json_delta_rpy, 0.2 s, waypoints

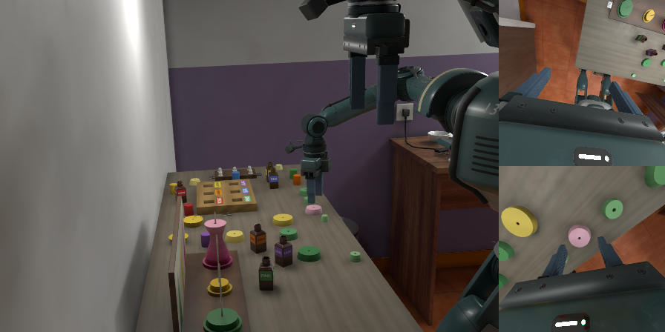R 315 -514 53, -1 0 -100, -50 -86 1, 58. L 394 223 435, 0 0 -100, 0 -100 0, 110. Base. Camera 612 898 554, -7 -96 -27, -100 9 -4

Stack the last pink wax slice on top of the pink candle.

{"right": {"position": {"x": 4.6, "y": 1.2, "z": -12.5}, "grip": 0.50}, "left": {"position": {"x": -0.1, "y": -0.2, "z": -0.1}}, "base": {"forward": -0.1, "left": -0.1, "turn_left": 0.0}}
